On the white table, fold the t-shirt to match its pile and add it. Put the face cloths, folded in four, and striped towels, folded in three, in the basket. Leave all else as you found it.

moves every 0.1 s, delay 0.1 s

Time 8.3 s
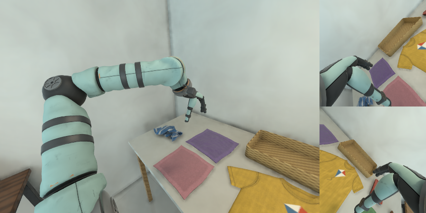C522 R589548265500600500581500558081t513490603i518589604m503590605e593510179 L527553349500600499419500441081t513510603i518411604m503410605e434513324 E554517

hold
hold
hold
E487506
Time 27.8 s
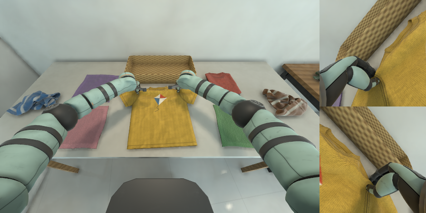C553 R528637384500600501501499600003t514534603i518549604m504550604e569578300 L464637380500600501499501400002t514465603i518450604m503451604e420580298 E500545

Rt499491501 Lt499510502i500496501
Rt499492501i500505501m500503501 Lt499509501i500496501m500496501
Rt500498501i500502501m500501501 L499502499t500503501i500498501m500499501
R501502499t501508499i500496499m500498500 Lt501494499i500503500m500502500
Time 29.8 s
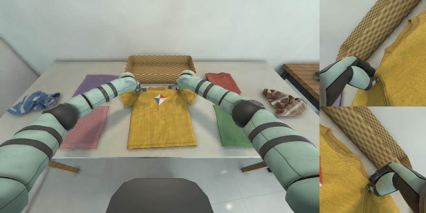C553 R528637384500600501501499600000t514537602i518547604m502545603e569578300 L464637380500600501499501400000t514463602i518450605m504453604e420580298 E500545

hold
Lm501514493
hold
R501502498 L499500499
R501498497 L499496499t507463471i498531482
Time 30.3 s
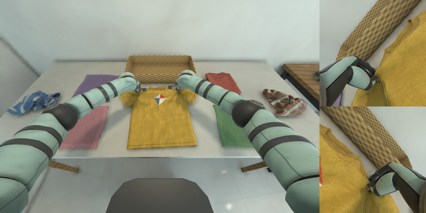C553 R528637384499600501501499600000t513537602i518547604m502545603e569578300 L464637380500600501499501400000t514462602i518450605m501455603e420580298 E500545

R501491496 L500490499i498532481
R501483495m502487493 L500481498t506463471
R501476494 L500475497i498533480m503511493
R501472494t507539469 L500471498t506463470
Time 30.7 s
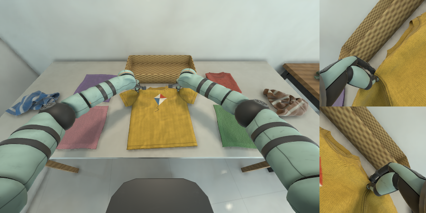C553 R528632382500600500501500600000t513538602i518546605m503544603e574576299 L464632379500600500499500400000t515461602i518450605m501457603e417577297 E500545

R501470495501501499500 L500469498501500501500m503512493
R500469495504501499500m501487492 L500469498503500501500
R500469495505500500500t507539468i497470480m501486492 L500469498505500500500
R500470495506500500500 L500469498506500500500
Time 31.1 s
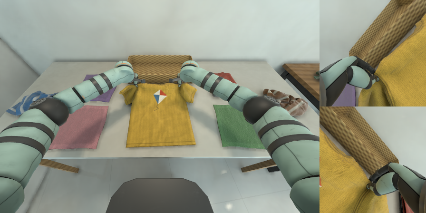C553 R528619380501600504501496600000t514538602i518546605m504545604e579572299 L464619379499600504499504400000t515461602i518450605m502457603e413572298 E500545

R500469496506500500500 L500469498506500500500
R501469496506500500500e509488501 L500469498506500500500e493488501
R500470495506500500500 L500469498506500500500
R500469496506500500500 L500469498506500500500
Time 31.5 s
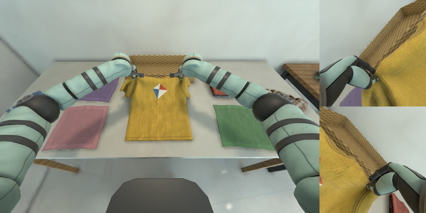C553 R528606379501599514501486599000t514538602i519546605m504544604e584568299 L464606379499599513499513401000t515461602i518450605m502457603e409567298 E500545

R500470497506500500500 L500471498506499500500
R500473497505500500500 L500473498506499500500
R500477497504500500500 L500478498504500500500
R500483498503500500500 L500483499503500500500
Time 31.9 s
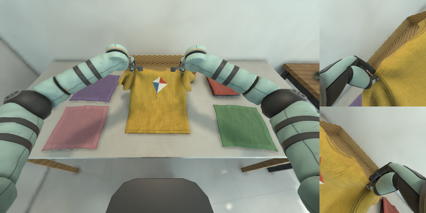C553 R528594379501598522501478598000t514538602i519546605m504544604e586564299 L464594379499598522500522402000t515461602i518450605m502457603e407564298 E500545

R500489499502500500500 L499489499502500500500
L500494499
hold
hold
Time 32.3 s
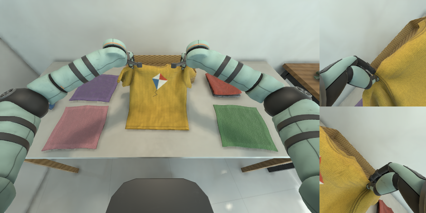C553 R528591379501597524501476597000t514538602i519546605m504544604e587563299 L464590379500597524500524403000t515461602i518450605m502457603e407563298 E500545

R500498498 L500499498
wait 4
R501498499 L500498499
R501494499501500500500 L500494499501500500500
R500489499502500500500 L500489499502500500500
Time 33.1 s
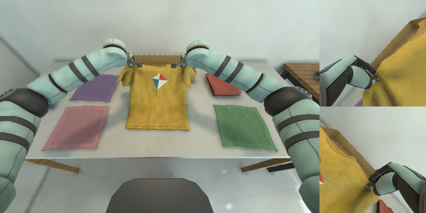C553 R528590378501597525501475597000t514538602i519546605m504544604e587563299 L464589379500597524499524403000t515461602i518450605m502457603e407563298 E500545

R500483500503500500500 L500483500503500500500
R500477501503500500500 L500478500504500500500
R500473502504500500500 L500473501504500500500
R500470502505500500500e499486503 L500470503505500500500
